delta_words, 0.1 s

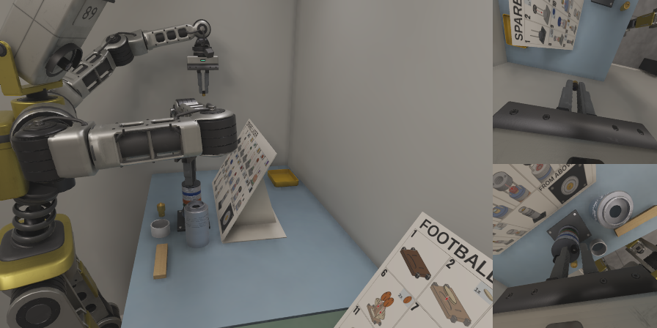R -164 382 875, 0 100 0, -18 0 -98, 22. L -158 164 1206, 0 100 0, -98 0 -18, 10. Base. Camera 1397, 0 35 93, 100 -1 0

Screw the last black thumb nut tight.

R right 0 ccw 29 L right 0 close 10 B500500500
